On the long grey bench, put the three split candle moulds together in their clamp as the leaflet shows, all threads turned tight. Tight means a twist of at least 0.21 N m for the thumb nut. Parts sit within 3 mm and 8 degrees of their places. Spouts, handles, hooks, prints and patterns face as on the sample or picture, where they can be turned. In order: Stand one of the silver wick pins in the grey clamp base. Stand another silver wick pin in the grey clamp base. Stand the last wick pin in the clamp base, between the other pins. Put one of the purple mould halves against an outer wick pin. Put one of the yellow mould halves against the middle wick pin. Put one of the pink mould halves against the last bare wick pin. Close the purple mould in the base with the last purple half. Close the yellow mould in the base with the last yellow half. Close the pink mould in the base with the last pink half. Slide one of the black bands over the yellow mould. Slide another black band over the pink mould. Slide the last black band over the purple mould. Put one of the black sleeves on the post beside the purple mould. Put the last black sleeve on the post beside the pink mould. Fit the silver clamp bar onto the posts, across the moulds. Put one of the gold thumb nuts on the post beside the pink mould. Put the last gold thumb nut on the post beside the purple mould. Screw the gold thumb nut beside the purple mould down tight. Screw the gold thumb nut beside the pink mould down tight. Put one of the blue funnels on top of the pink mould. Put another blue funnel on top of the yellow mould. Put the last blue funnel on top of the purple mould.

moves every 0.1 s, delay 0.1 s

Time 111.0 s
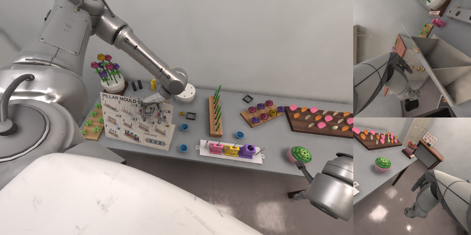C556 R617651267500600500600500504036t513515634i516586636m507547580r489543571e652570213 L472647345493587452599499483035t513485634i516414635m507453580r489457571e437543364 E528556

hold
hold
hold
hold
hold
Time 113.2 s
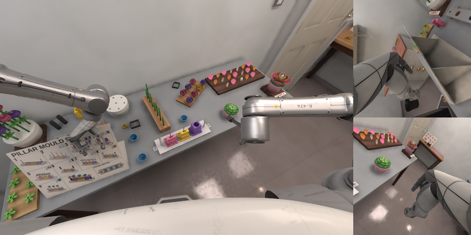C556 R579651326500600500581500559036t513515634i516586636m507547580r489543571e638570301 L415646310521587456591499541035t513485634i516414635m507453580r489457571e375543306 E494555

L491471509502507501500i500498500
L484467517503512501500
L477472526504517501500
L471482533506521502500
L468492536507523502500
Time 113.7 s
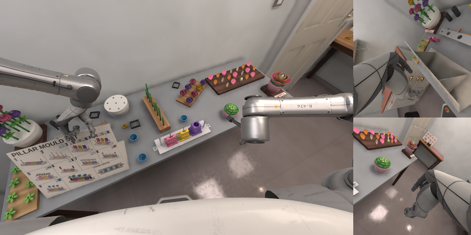C556 R579651326500600500581500559036t513515634i516586636m507547580r489543571e638570301 L406632320511590458598498522038t512487634i516412635m507453580r489457571e372533302 E494555

L467498537507524501500
L466504537508524500500e492501491
L466508537508524500500
L466511536508524499500
L467513535508523499500
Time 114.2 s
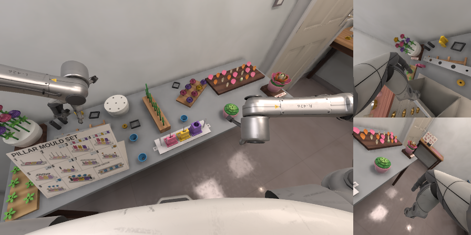C556 R579651326500600500581500559036t513515634i516586636m507547580r489543571e638570301 L388633340494595468598499478038t512487634i516412635m507453580r489457571e369532297 E494555

L467516535508523498500
L467518534508523497500e490511489
L467519534508523496500
L467520534507523496500
L467522533507523496500
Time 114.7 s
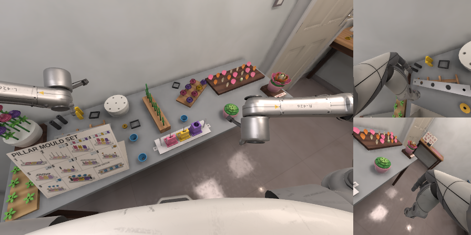C556 R579652326500600500581500559036t513515634i516586636m507547580r489543571e638570301 L371643360489598483580498440038t512487634i516412635m507453580r489457571e363537291 E494555

L468524533507522495500
L469526532506521495500e498523500
L470527531506521495500e502526506
L471529530505520494500
L472532528504519494500
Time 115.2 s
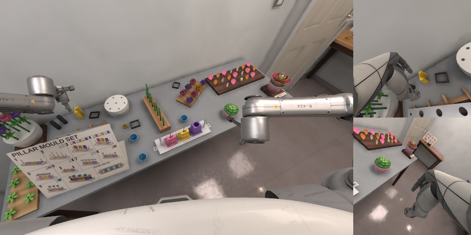C556 R579652326500600500581500559036t513515634i516586636m507547580r489543571e638571301 L354656379493600495551499414038t512487634i516412635m507453580r489457571e361548290 E494555

L476535525504516496500
L481534520503513497500
L489528512502509497500
L496519506
L499509501502501500500
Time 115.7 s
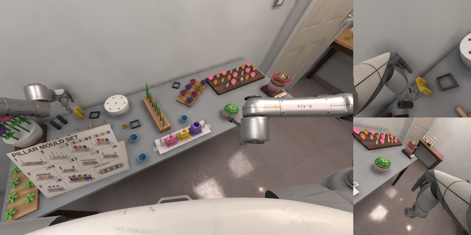C556 R579652326500600500581500559036t513515634i516586636m507547580r489543571e638571300 L344673390500600498528498404038t512487634i516412635m507453580r489457571e369566299 E494555

L501502499
hold
hold
hold
hold
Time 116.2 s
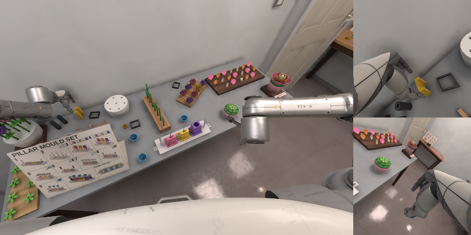C556 R579652326500600500581500559036t513515634i516586636m507547580r489543571e638571301 L344675390500600500528500404038t512487634i516412635m507453580r489457571e370570299 E494555

hold
L501499497
hold
hold
hold
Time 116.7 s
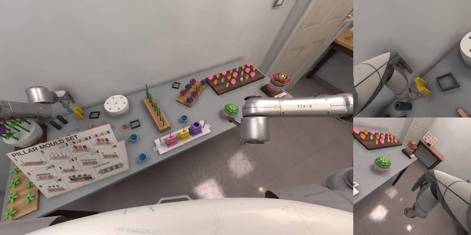C556 R579652326500600500581500559036t513515634i516586636m507547580r489543571e638571301 L344675390500600500528500404038t512487634i516412635m507453580r489457571e370570298 E494555

L502506498
L503512498500501500500
L503516498
L502516499
L501515498
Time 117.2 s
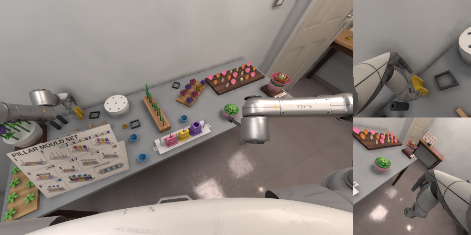C556 R579652326500600500581500559036t513515634i516586636m507547580r489543571e638571301 L344681390500600500527500404038t512487634i516412635m507453580r489457571e372575299 E494555

L501511499
L501506498
hold
hold
hold
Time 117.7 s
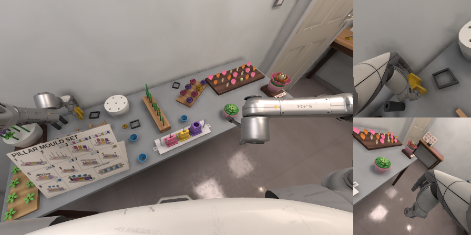C556 R579652326500600500581500559036t513515634i516586636m507547580r489543571e638571301 L344685390500600500527500404038t512487634i516412635m507453580r489457571e375581300 E494555

hold
hold
L500498497
hold
L501498497
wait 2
Li500502500
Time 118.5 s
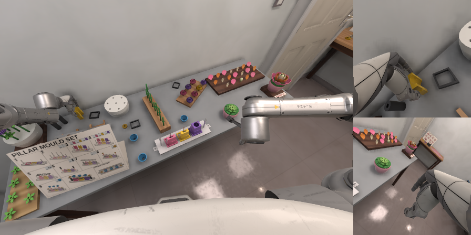C556 R579652326500600500581500559036t513515634i516586636m507547580r489543571e638571301 L344685390500600500527500404038t512487634i516412635m507453580r489457571e375581300 E494555

Lt500496500i500505500
hold
Lt500497500i500505500
Lt500498500i500505500
Lt500498500i500505500
Lt500498500i500505500
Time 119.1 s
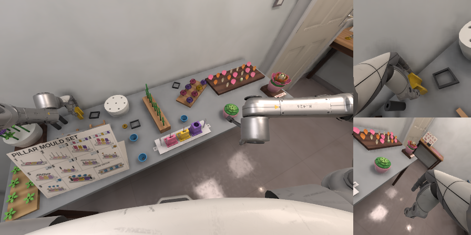C556 R579652326500600500581500559036t513515634i516586636m507547580r489543571e638571301 L344685390500600500527500404031t513483634i516419636m507453580r489457571e375581300 E494555

Lt501496500i500506500
Lt500500499i500501500
Lt500495499i500505499r500500499
Lt500491499i501509498m500500497r500500497
Lt501487499i502512498
Lt501488499m500500496r500500497
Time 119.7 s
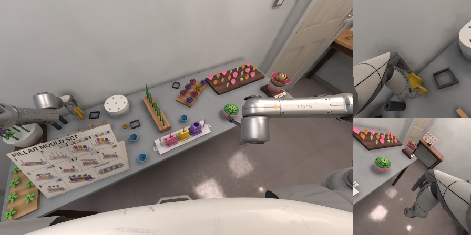C556 R579652326500600500581500559036t513515634i516586636m507547580r489543571e638571301 L344685390500600500527500404028t513481634i516422635m507453578r489457569e375581300 E494555

Lt501487498i501512498m500500497r500500497
Lt501487498m500500497r500500497
Lt501487498m500500497r500500497
Lt501488498m500500497r500499497
Lt501488498m500500497r500499497
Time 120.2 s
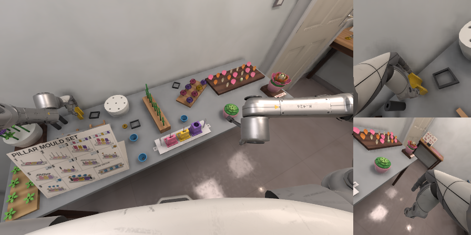C556 R579652326500600500581500559036t513515634i516586636m507547580r489543571e638571301 L344685390500600500527500404027t513481634i516422636m507453573r489456565e375581300 E494555

L501497498t501488498m500500497r500499497
L502490497t501488498m500500497
L504483497t501488498m500499497r500499498
L515476494500503500500t501488498
L528472491500507500500t501488498m500499499r500498499
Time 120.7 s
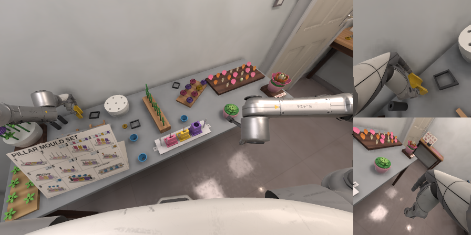C556 R579652326500600500581500559036t513515634i516586636m507547580r489543571e638571301 L345680390500600500527500404027t513481634i516422636m507452568r489455561e372577299 E494555

L539471489500510500500t501488498
L547474488500512499500t501488498
L551477488499512499500t501488498e492477495
L552480487499513499500t501488498e496477499
L553481487499513499500t500488498
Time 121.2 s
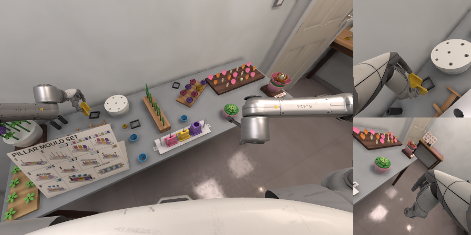C556 R579652326500600500581500559036t513515634i516586636m507547580r489543571e638570301 L368666385499600500508500400028t513481634i516422636m507452568r489453560e362563290 E494555

L553482487499513499500t500488498
L552483487499513499500t500488498
L552483487500513499500t500488498
L553484487500514499500t500488498
L553485488499514499500t500488498
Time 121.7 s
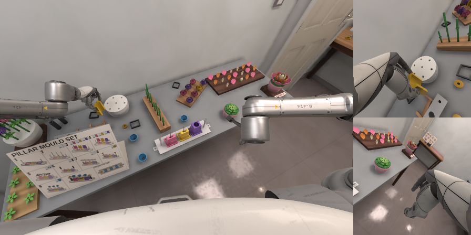C556 R579651326500600500581500559036t513515634i516586636m507547580r489543571e638570301 L395657379499600501484501401028t513481634i516422636m507452568r489453560e361554289 E494555

L553486488499513500500t500488498e511484516
L553486487499513500500t500488498
L553486487499513499500t500488498
L552486488499513499500t500488498
L552488488500513500500t500488498
